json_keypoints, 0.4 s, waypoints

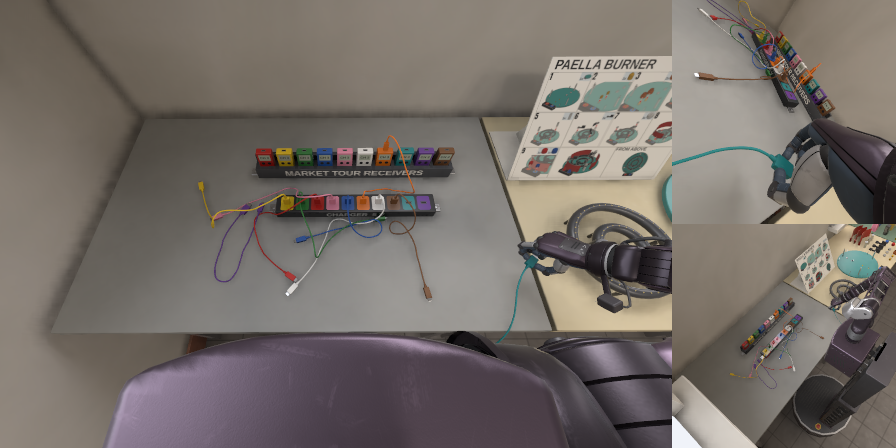R 306 -427 870, 2 1 -100, 78 63 2, 6, tips 15 26 90, 15 51 91, 6 37 53, -8 35 47, -18 35 43. Base. Head 0 63. Camera 113 -4 1433, 45 0 -89, 0 -100 0
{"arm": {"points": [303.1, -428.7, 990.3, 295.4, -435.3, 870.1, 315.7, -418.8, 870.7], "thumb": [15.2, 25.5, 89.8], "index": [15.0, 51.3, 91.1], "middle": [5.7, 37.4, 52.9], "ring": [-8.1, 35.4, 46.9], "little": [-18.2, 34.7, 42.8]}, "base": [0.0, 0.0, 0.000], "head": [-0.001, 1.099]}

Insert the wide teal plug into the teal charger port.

{"arm": {"points": [306.2, -425.3, 1009.7, 303.3, -432.2, 889.5, 318.2, -418.9, 890.0], "thumb": [15.2, 34.0, 86.8], "index": [17.0, 42.3, 87.2], "middle": [5.7, 36.9, 53.5], "ring": [-9.1, 36.4, 46.9], "little": [-17.9, 34.1, 43.3]}, "base": [-0.1, 0.1, 0.000], "head": [0.002, 1.098]}
